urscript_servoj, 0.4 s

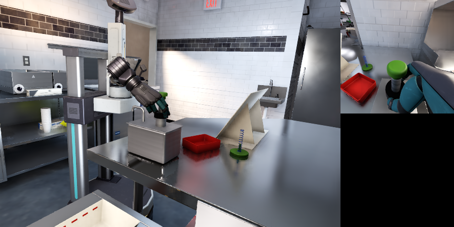R joints 64 97 199 44 -77 -19, 505 -568 1065, 32 47 -83, 82 -58 -1, 48, tips 14 16 122, 23 79 123, 6 80 123, -8 28 65, -17 31 56. Torso joints 644. Base. Camera 719 -1346 1241, -22 95 -22, 97 23 6
servoj([1.1167, 1.6894, 0.199, 0.7689, -1.3464, -0.3375])
rq_move(123)
set_thumb([0.014, 0.016, 0.122])
set_index([0.023, 0.079, 0.123])
set_middle([0.006, 0.080, 0.123])
set_ring([-0.008, 0.028, 0.065])
set_little([-0.017, 0.031, 0.056])
set_torso([0.644])
set_base([0.000, 0.000, 0.0000])

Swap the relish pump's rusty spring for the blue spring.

servoj([1.1103, 1.6757, 0.298, 0.8617, -1.7704, -0.7402])
rq_move(164)
set_thumb([0.018, 0.052, 0.110])
set_index([0.022, 0.063, 0.121])
set_middle([0.006, 0.057, 0.116])
set_ring([-0.008, 0.029, 0.064])
set_little([-0.016, 0.031, 0.057])
